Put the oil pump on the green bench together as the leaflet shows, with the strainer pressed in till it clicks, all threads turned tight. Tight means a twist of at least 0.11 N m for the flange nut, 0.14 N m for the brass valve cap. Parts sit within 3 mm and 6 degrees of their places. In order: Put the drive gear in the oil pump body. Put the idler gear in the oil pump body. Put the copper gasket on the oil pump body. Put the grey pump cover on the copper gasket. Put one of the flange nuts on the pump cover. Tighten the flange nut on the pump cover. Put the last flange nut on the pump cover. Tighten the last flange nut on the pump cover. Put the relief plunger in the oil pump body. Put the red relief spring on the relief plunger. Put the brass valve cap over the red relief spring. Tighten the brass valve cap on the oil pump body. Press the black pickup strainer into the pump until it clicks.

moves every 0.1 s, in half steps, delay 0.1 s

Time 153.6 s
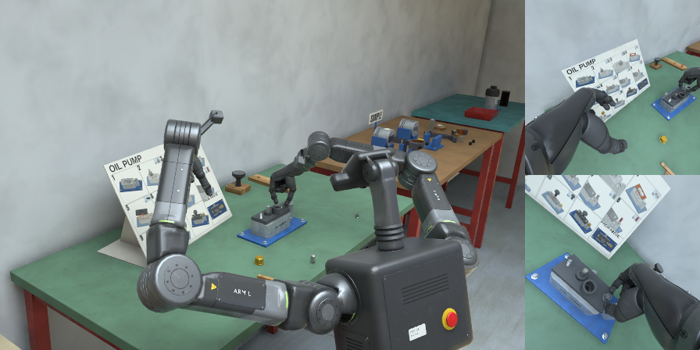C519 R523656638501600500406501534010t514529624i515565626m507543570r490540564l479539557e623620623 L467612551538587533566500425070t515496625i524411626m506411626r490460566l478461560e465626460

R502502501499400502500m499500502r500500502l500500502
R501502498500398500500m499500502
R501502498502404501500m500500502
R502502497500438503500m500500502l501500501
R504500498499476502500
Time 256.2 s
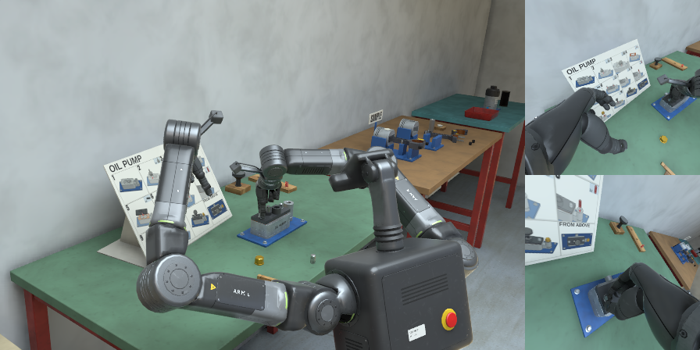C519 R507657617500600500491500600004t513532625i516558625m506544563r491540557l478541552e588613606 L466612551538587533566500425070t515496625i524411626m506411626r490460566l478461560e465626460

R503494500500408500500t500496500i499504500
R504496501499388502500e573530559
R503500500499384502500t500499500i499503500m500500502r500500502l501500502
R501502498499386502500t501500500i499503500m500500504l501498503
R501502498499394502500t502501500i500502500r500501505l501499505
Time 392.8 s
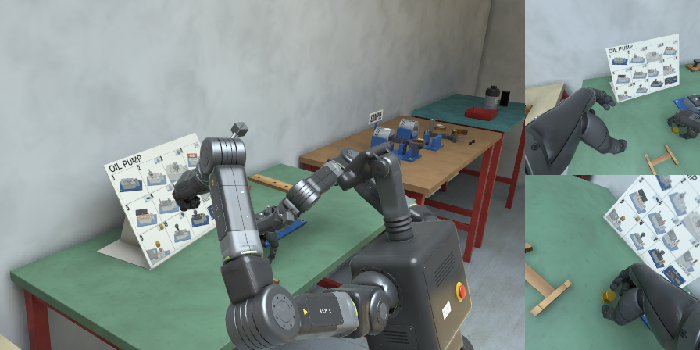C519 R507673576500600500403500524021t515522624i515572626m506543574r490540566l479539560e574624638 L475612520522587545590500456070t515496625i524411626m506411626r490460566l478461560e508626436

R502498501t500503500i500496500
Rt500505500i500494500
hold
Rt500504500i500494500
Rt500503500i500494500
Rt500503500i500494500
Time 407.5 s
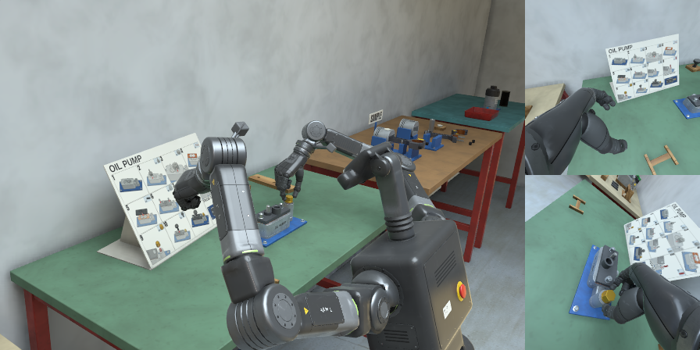C519 R530654647501600500430501429018t515524625i516570625m506544574r490540566l478539559e618633661 L475612521522587545590500456070t515496625i524411626m506411626r490460566l478461560e508626436

R501504498499424502500e427502485
R501500498500466500500
hold
hold
R503498502502502501500t500502500
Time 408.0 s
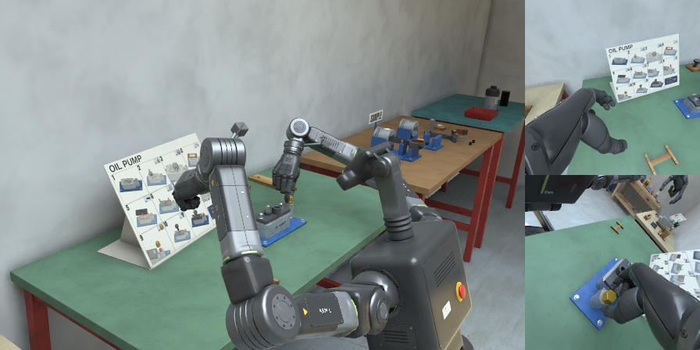C519 R530655647500600500467500406018t515524625i516570625m506544574r490540566l478539559e604634658 L475612520522587545590500456070t515496625i524411626m506411626r490460566l478461560e508626436

R502498501502504501500t500505500i499496500
Rt500505500
R503498500500502500500t500505500i500496500
R503498500500504500500t500505500i500495500
R503498500500506500500t500504500i501495500
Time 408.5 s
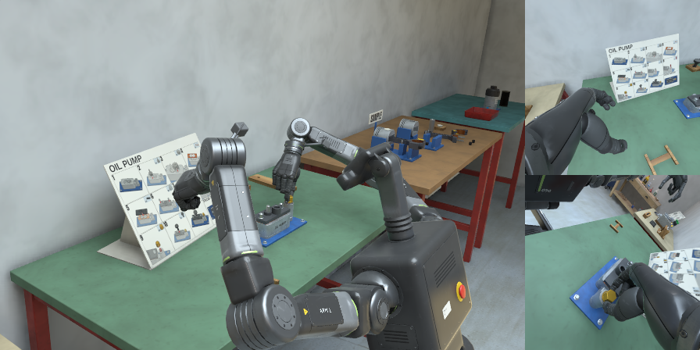C519 R529655647500600500465500406010t515530625i515566625m506544574r490540566l478539559e605634658 L475612520522587545590500456070t515496625i524411626m506411626r490460566l478461560e508626436

R503498500500508500500t500502500i500497500
R502498501500518500500t501505498i501495498
R503500502500552500500t501512496i501489496m500500497r500500497l501501498
R504500501502588501500t502516495i502485495e581492514
R504498501502606501500m500500497r500500497l501501497
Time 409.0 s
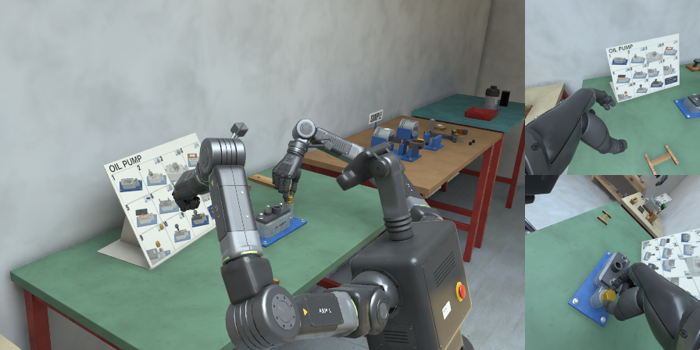C519 R529655647501600501441501420007t515532624i515564625m506544573r490540564l479539558e609634660 L474612520522587545590499456070t515496625i524411626m506411626r490460566l478461560e508626436

R504498501499610502500m500500497r500500497
R503498502499610502500m500500497r500500497l500500498
R503498502500606503500t502513496m500500497r500500497l500500498e541468490
R502498501502606501500
R503498500500606500500m500500497r500501497l500501498
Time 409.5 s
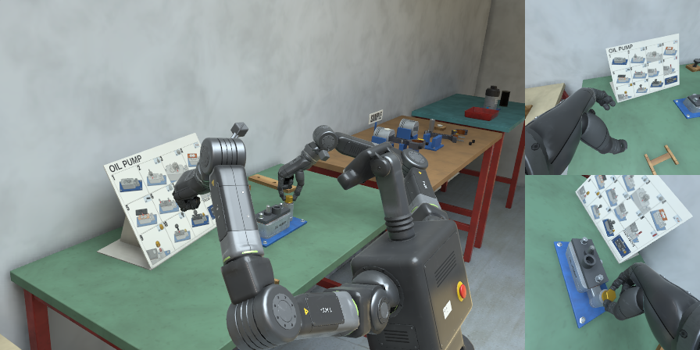C519 R530655647501600500400501503006t516533624i515564625m506544568r490540560l479540555e627629660 L475612520522587545590499456070t515496625i524411626m506411626r490460566l478461560e508626436

R503498502500608500500e476448478
R503498502502608501500
R503498502502610501500t500514495m500500497r500501498l500501498
R503498502500612500500e425444461
R503498502500612500500
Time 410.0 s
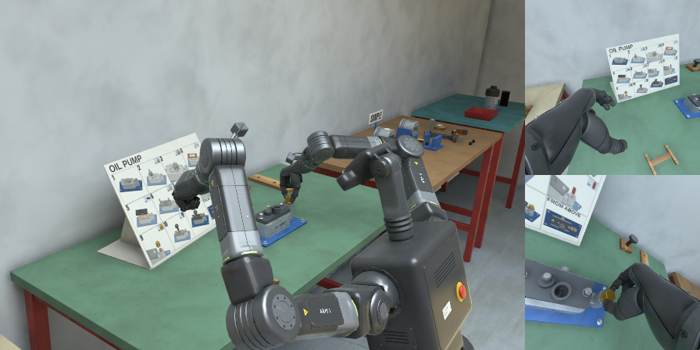C519 R530655647500600500446500584007t517531624i516563625m506544564r490542557l478542552e620617654 L474612520522587545590500456070t515496625i524411626m506411626r490460566l478461560e508626436

R503498502500612500500t499515495m500501499r499501499l500500499e410460453
R504498501500610500500
R504498501500606500500e416470445
R504498501500576500500
R504498501500534500500e473486476
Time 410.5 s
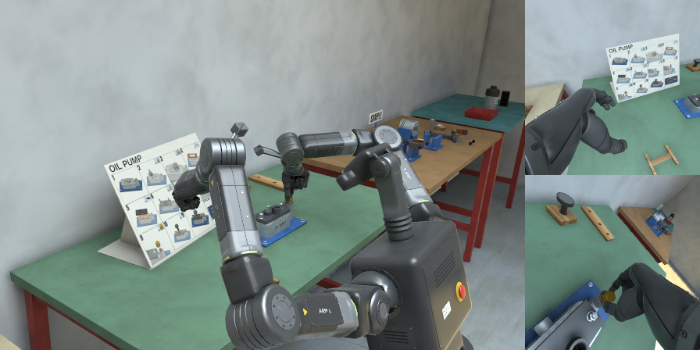C519 R530655647500600500537500593008t515530624i516562625m506545563r490543556l478542551e599607642 L474612520522587545590500456070t515496625i524411626m506411626r490460566l478461560e508626436

R504498501
Rt502517495i501489496
R504498501498500499500t502515496i501491497
Rt501506499i501496499
R504498501497496500500t500499500i500501500
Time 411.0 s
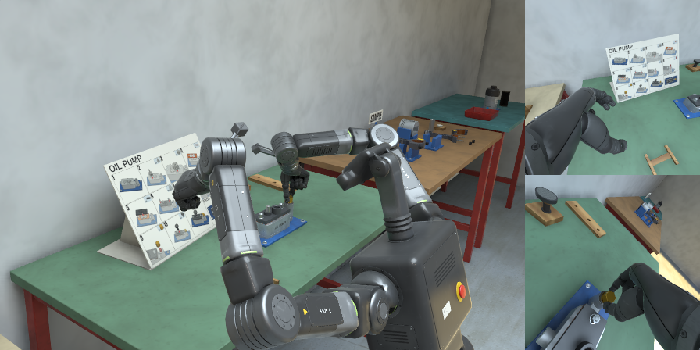C519 R530655647500600501544499590009t515529624i515562625m506545563r490543556l478542551e596604639 L475612520522587545590500456070t515496625i524411626m506411626r490460566l478461560e508626436

R504498501497490500500
R503498500497482500500t500499499i500502500
R502496501497452500500t500499499i500503500
R502494501498414499500t500497499i500504500e563508532
R503494500500394500500t499497500
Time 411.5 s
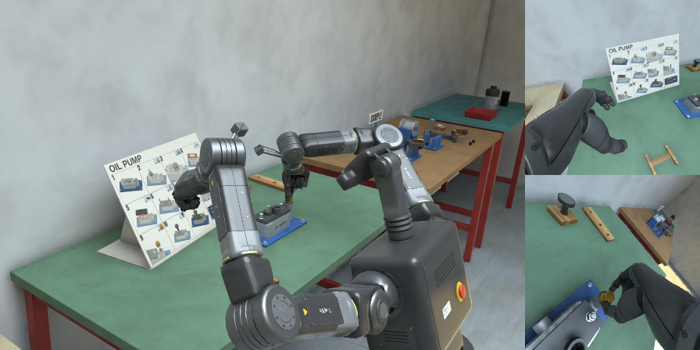C519 R530655648500600499521501598013t515526624i516564625m506545563r490543556l478542551e600605641 L474612520522587545590500456070t515496625i524411626m506411626r490460566l478461560e508626436

R503496500499388502500t499497500
R503498500499388502500i500501500m500499503r500499502l500499501e581564558
R502498501499388502500t501500500i500502500m500499507r501497503l500500503
R502498501499386502500i500502501m500498507r500498506l500499504
R503498500499386502500m500499507r500499504l501497504e552558530
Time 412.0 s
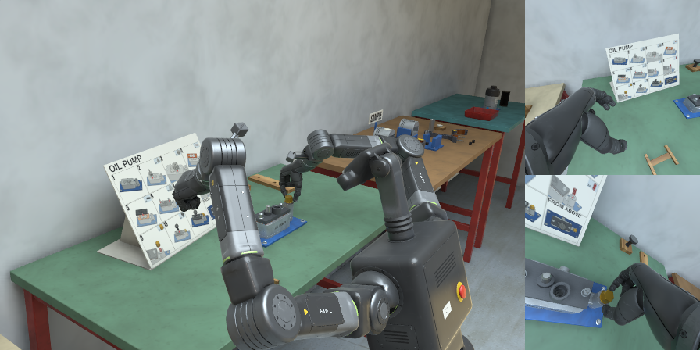C519 R530654648501600500429501570017t514523624i516568625m506544567r490540558l478541553e620616654 L474612521522587545590499456070t515496625i524411626m506411626r490460566l478461560e508626436

R503498500499390502500i499501500m500500505r500500503l501498505
R501496498499392502500r500500502
R500500500497394500500r500500502e486556520
R500500500497392500500r500500502l500500502
R500500500499390502500m500500501r500500502
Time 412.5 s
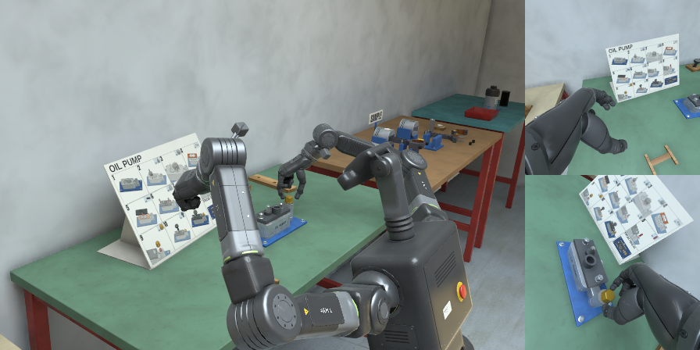C519 R530654648501600501402501480018t515524624i515570625m506543573r490540563l478539558e627630660 L475612520522587545590500456070t515496625i524411626m506411626r490460566l478461560e508626436

R501498498499390502500r500500502
R501502498500388500500r500500502l501500500e411510491
R501504498500388500500e403498480
R501502498500416500500
R501500498500458500500
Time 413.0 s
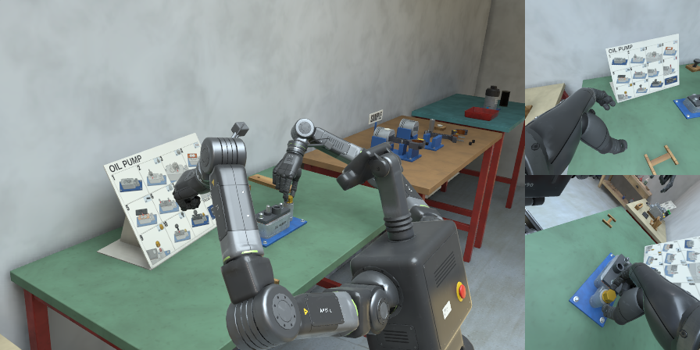C519 R530655647500600500462500408018t515524624i515570625m507543574r490540566l479539560e608635659 L475612521522587545590500456070t515496625i524411626m506411626r490460566l478461560e508626436

hold
hold
Rt500499500i500501500
Rt500504500i500496500
R501498498500502497500i500496500
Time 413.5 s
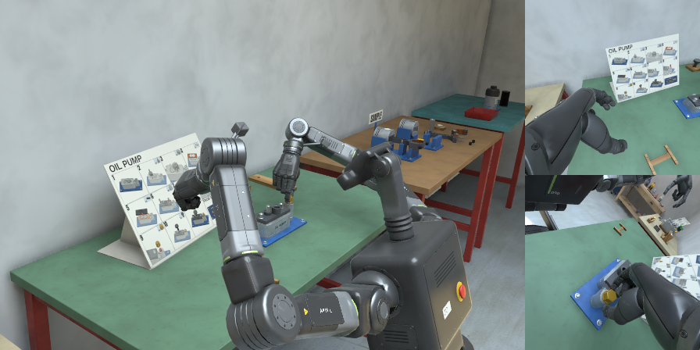C519 R530655647500600500471500404018t515523624i515570625m507543574r490540566l479539559e603635658 L475612520522587545590500456070t515496625i524411626m506411626r490460566l478461560e508626436

R501498498498504499500
R503498500500504500500t500503500i500496500
Rt500503500
R503498500500504500500i500496500
R503498500500510500500t500503500i500501500
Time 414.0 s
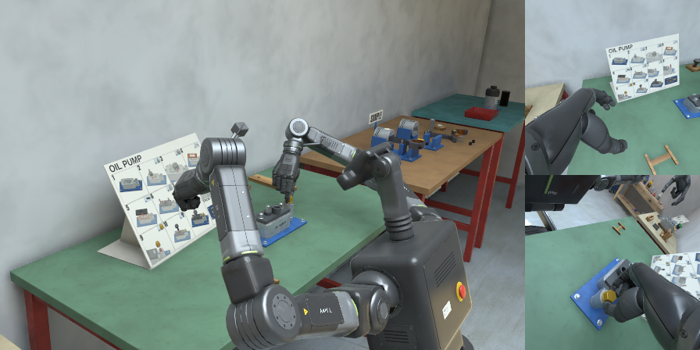C519 R529655647501600500469500405010t515529624i515565625m507543574r490540566l479539559e603635658 L475612520522587545590500456070t515496625i524411626m506411626r490460566l478461560e508626436

R503498500500520500500t500503500e517496504
R504498501500554500500t500501500i500496499
R504498501500588500500t501507498i502490498m500500498r500501498l500500498e584496516
R504498501502606501500t501513496i502484496m500500497r500500497
R503498502500612503500t502514495i503484495m500500497l501500497
